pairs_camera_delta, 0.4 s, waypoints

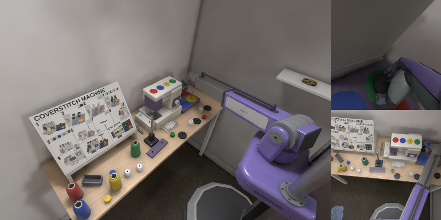R 73 -116 1449, -7 74 66, -94 -27 20, 53, tips 15 13 122, 24 81 123, 6 80 123, -8 29 64, -17 31 56. Base. Camera 921, 8 -74 -66

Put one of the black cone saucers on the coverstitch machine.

position x=+0 y=+4 z=+4 rotation rx=+0.1 ry=+0.0 rz=+0.0 grip=+3 thumb thumb_x=+0 thumb_y=-1 thumb_z=+0 index index_x=+0 index_y=+1 index_z=+0 middle middle_x=+0 middle_y=+1 middle_z=+0 ring ring_x=+0 ring_y=-1 ring_z=+0 little little_x=+1 little_y=+0 little_z=+0 | base forward=+0 left=+0 turn_left=+0.0
